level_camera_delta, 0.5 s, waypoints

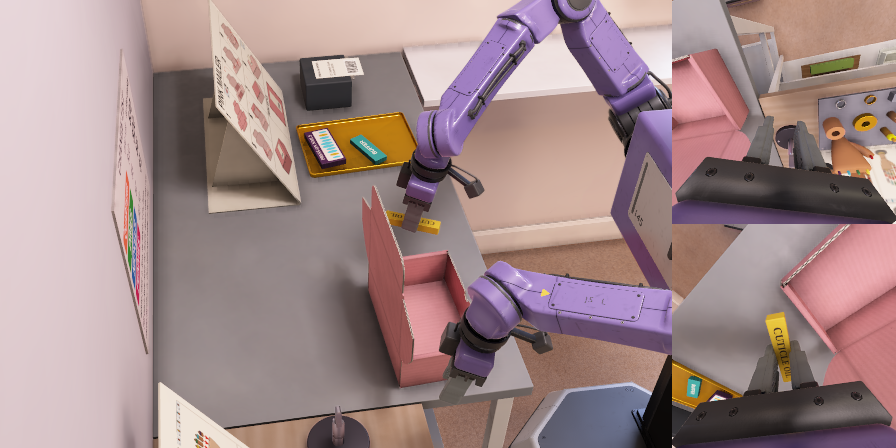R 137 1064 1168, -17 98 6, -31 1 -95, 20. L 170 1042 777, -23 97 4, -22 -1 -98, 30. Camera 1186, 0 68 74, 100 0 0

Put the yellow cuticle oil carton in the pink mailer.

R525495383499460500498 L500500500
